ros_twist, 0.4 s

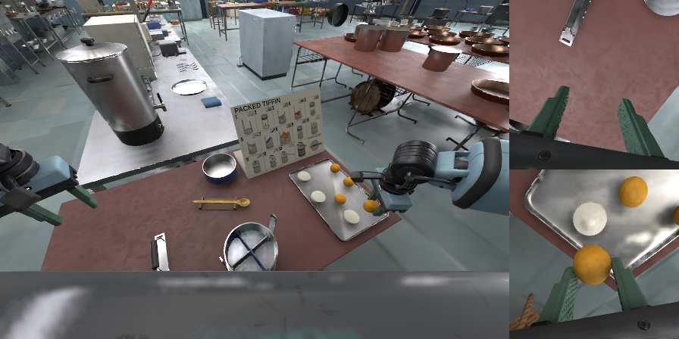R 392 -369 124, 6 -17 -98, 99 -8 8, 39. L 310 399 246, 0 0 -100, -63 77 0, 56. Base. Head 0 49. Camera 131 0 588, 66 0 -75, 0 -100 0

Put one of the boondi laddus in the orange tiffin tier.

right_twist: {linear: {x: -0.083, y: 0.229, z: 0.134}, angular: {x: 0.02, y: 0.01, z: 0.02}}
right_gripper: {position: 0.037}
left_twist: {linear: {x: 0.000, y: 0.000, z: 0.000}, angular: {x: 0.00, y: 0.00, z: 0.00}}
left_gripper: {position: 0.056}
cmd_vel: {linear: {x: 0.000, y: 0.000}, angular: {z: 0.000}}
head: {pan: 0.00, tilt: 0.00}
